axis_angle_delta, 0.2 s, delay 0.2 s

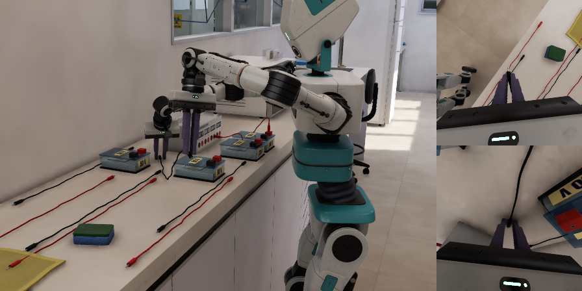R 644 -201 936, 14 -48 -87, 96 27 0, 20. L 466 356 1122, 4 25 -97, 90 42 14, 10. Base. Camera 305 1794 1538, 5 -96 -27, -100 -6 1

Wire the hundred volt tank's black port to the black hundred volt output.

right position: 0.0 0.0 0.0; rotation: 0.00 0.00 -1.00 0.5; gripper: 0.0
left position: 0.0 0.0 0.0; gripper: 0.0
base: 0.0 0.0 0.0
